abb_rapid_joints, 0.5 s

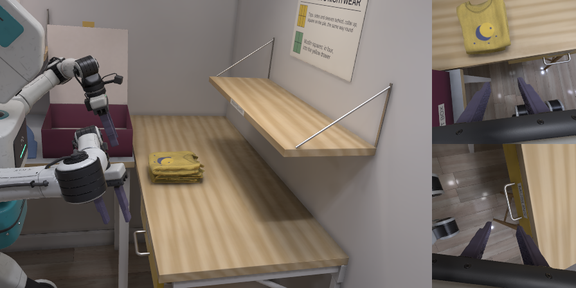R joints 107 30 -97 124 -93 85 -154, 400 -83 833, 29 -1 -96, 88 -38 27, 56. L joints 122 55 -87 124 -77 96 -111, 402 210 967, 33 0 -94, -1 -100 0, 61. Torso joints 207. Base. Camera 346 -1172 1504, 27 89 -36, 96 -26 9
T_ROB_R: MoveAbsJ [107.3,30.1,-97.0,123.7,-93.3,84.6,-153.8], vmax, fine, tool0;
T_ROB_R: g_MoveTo 55.9;
T_ROB_L: MoveAbsJ [121.7,54.7,-87.4,123.6,-76.9,96.5,-111.1], vmax, fine, tool0;
T_ROB_L: g_MoveTo 61.3;
Set_torso [206.9];
Set_base [0.0,0.0,0.0];

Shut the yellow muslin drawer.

T_ROB_R: MoveAbsJ [113.6,41.1,-92.0,131.3,-83.8,89.1,-139.5], vmax, fine, tool0;
T_ROB_R: g_MoveTo 75.8;
T_ROB_L: MoveAbsJ [122.5,56.1,-86.3,126.1,-75.0,97.3,-109.8], vmax, fine, tool0;
T_ROB_L: g_MoveTo 74.8;
Set_base [-0.1,0.0,0.0];
